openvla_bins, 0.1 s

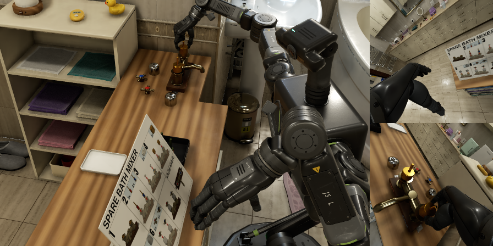R -8 -340 1854, -3 77 64, -92 23 -32, 19, tips 14 23 124, 14 69 125, 6 45 62, -10 43 55, -22 42 51. L 79 164 783, -2 77 64, 99 -9 14, 96, tips 15 12 123, 21 -106 124, 4 -106 125, -13 -107 122, -28 -104 102. Base. Camera 1838, 2 -77 -64

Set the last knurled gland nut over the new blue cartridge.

129 128 128 128 138 136 12 128 128 128 128 128 128 128 128 128 128 128 128 128 128 128 128 128 128 128 128 128 255 128 128 128 128 128 128 128 128 128 128 128 128 128 128 128 128 128 128
